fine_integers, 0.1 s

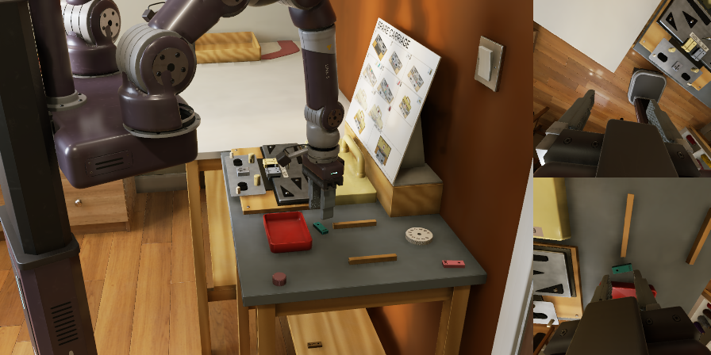R 414 -172 56, 0 0 -100, -11 -99 0, 40. L 334 361 279, 0 0 -100, 0 -100 0, 94. Base. Camera -260 -1066 688, 46 77 -45, 85 -52 -1
41428,-17237,5613,-31353,1762,-32,4037,33439,36055,27948,31404,0,-27,9400,0,0,0

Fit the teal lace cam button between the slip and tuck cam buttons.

41453,-17274,4842,-31355,1781,-34,5137,33461,36068,27935,31401,-1,-25,9400,7,0,0
